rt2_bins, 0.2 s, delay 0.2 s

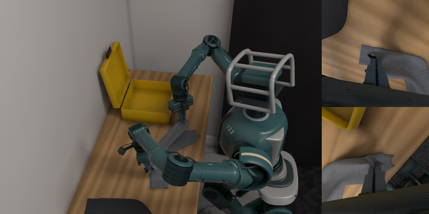R 337 -165 98, -10 9 -99, -73 -68 2, 3. L 444 137 98, -14 -2 -99, 17 -99 0, 2. Base. Camera 183 1123 1355, 14 -73 -67, -99 -17 -3

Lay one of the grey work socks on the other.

0 117 133 113 121 120 126 245 117 131 113 130 118 131 255 128 128 128
